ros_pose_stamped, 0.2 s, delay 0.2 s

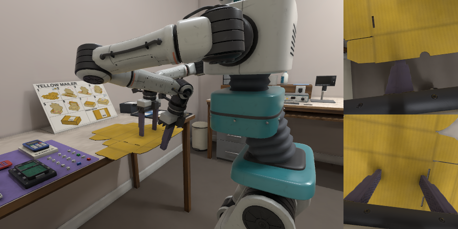R 505 3 16, 14 1 -99, 7 -100 0, 90. L 342 84 -2, 37 3 -93, 7 -100 0, 0. Base. Camera -99 616 300, 58 -78 -23, -81 -59 -4
right_pose: {position: {x: 0.5049, y: 0.0034, z: 0.0161}, orientation: {x: -0.997, y: -0.034, z: -0.070, w: 0.002}}
right_gripper: {position: 0.0902}
left_pose: {position: {x: 0.3423, y: 0.0837, z: -0.0020}, orientation: {x: -0.981, y: -0.033, z: -0.190, w: 0.008}}
left_gripper: {position: 0.0000}
base: {forward: 0.0000, left: 0.0000, turn_left: 0.000}

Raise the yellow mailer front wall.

right_pose: {position: {x: 0.5048, y: 0.0034, z: 0.0033}, orientation: {x: -0.997, y: -0.034, z: -0.069, w: 0.003}}
left_pose: {position: {x: 0.3812, y: 0.0876, z: 0.0498}, orientation: {x: -0.980, y: -0.038, z: -0.193, w: -0.019}}
base: {forward: 0.0001, left: 0.0001, turn_left: 0.000}
